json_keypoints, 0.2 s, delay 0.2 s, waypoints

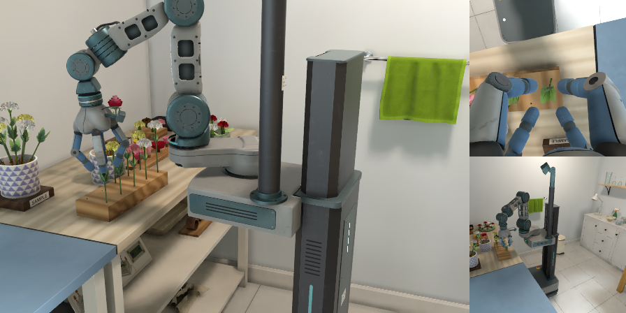R 398 203 959, -8 -8 -99, 77 63 -11, 47, tips 0 -34 157, 33 0 156, 0 32 157, -33 0 157. Base. Camera -454 1178 1385, 41 -86 -31, -90 -43 1
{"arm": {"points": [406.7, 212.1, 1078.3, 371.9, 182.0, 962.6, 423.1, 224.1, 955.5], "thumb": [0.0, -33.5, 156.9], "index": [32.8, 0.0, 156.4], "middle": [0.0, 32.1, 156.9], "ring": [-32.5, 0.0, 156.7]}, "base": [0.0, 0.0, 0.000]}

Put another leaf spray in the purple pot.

{"arm": {"points": [406.1, 211.8, 1053.4, 372.6, 182.5, 937.3, 422.5, 223.6, 930.7], "thumb": [0.0, -31.1, 156.9], "index": [31.0, 0.0, 157.3], "middle": [0.0, 30.5, 157.2], "ring": [-30.4, 0.0, 157.6]}, "base": [0.0, 0.0, 0.001]}
